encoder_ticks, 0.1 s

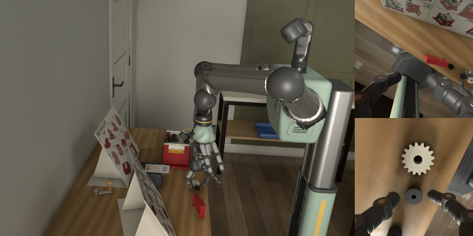R joints 95 2 -129 101 -51 -2 -15, 424 -6 26, 0 -1 -100, -93 -37 0, 37, tips 0 -29 145, 23 102 129, 0 26 146, -23 101 131. L joints 139 53 -130 123 -76 24 -88, 440 298 308, -1 -1 -100, 50 -87 0, 34, tips 0 27 145, 23 -103 129, 0 -25 147, -23 -103 129. Torso joints 810. Base. Camera 520 1474 909, 1 -94 -35, -100 -3 6
3132,2071,576,3192,1470,2030,1873,37,0,-29,145,23,102,129,0,26,146,-23,101,131,3625,2653,567,3444,1179,2319,1048,34,0,27,145,23,-103,129,0,-25,147,-23,-103,129,810,0,0,2048

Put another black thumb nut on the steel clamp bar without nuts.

3118,2072,577,3181,1468,2023,1864,38,0,-29,145,23,102,129,0,27,146,-23,103,128,3622,2653,566,3445,1181,2316,1049,33,0,26,145,23,-103,129,0,-25,147,-23,-103,129,812,0,0,2048
